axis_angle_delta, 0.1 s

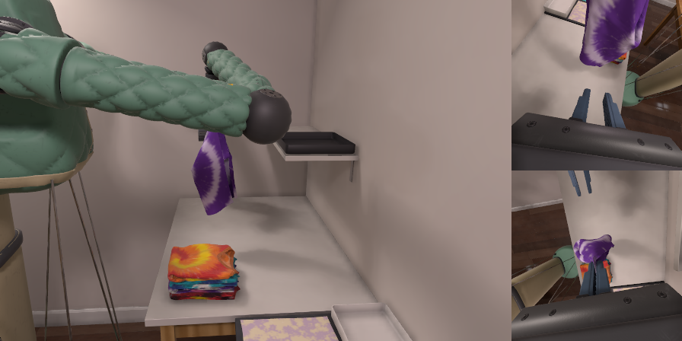R 549 249 1298, 1 15 -99, 100 -1 1, 2. L 549 449 1122, -1 -67 -74, -100 1 0, 24. Base. Camera 442 -1033 1472, 19 94 -27, 98 -19 2

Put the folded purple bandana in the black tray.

right position: 0.0 0.1 0.0; rotation: -0.99 0.14 0.00 1.6; gripper: 0.0
left position: 0.0 0.1 -2.0; rotation: 0.86 -0.38 0.34 0.2
base: 0.0 0.0 0.0
